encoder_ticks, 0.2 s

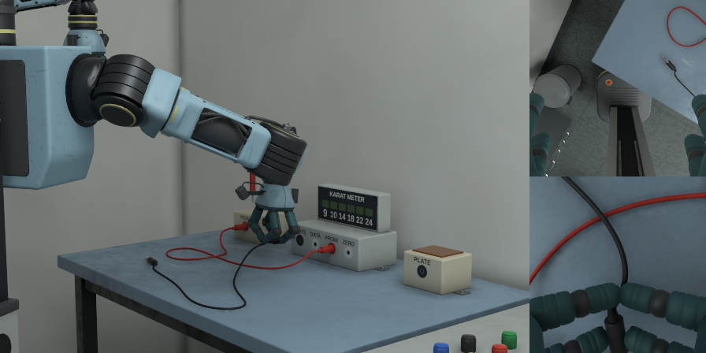R joints 50 49 -53 82 69 -93 -27, 506 -319 32, -8 5 -100, 62 78 -1, 0, tips 19 -5 109, 19 8 109, -19 12 109, -19 -14 109. L joints 122 27 -92 98 -60 99 -17, 403 59 349, 0 0 -100, 1 -100 0, 112, tips 19 66 131, 19 -66 131, -19 -66 131, -19 66 131. Torso joints 745. Base. Camera -1164 -966 435, 92 36 -14, 37 -93 0
2621,2609,1442,2976,2838,986,1737,0,19,-5,109,19,8,109,-19,12,109,-19,-14,109,3441,2359,1003,3163,1371,3170,1855,112,19,66,131,19,-66,131,-19,-66,131,-19,66,131,745,0,0,2048

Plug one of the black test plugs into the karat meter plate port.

2632,2590,1439,2926,2836,987,1706,0,19,-3,108,19,6,107,-19,9,108,-19,-11,107,3441,2359,1003,3163,1371,3170,1855,112,19,66,131,19,-66,131,-19,-66,131,-19,66,131,745,0,0,2048
